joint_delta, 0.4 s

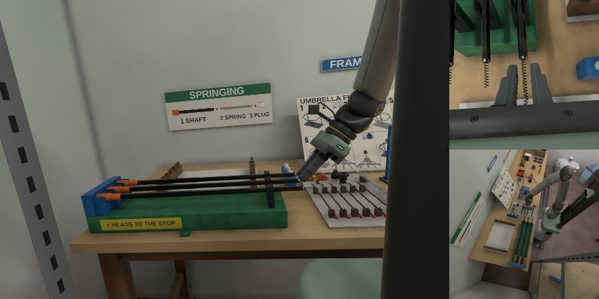R joints -2 11 0 138 60 49 42, 361 157 75, -2 65 -76, 100 4 0, 15. Torso joints 379. Camera -229 264 289, 96 15 -22, 13 -99 -9

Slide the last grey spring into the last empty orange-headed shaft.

R504501497499497503497500
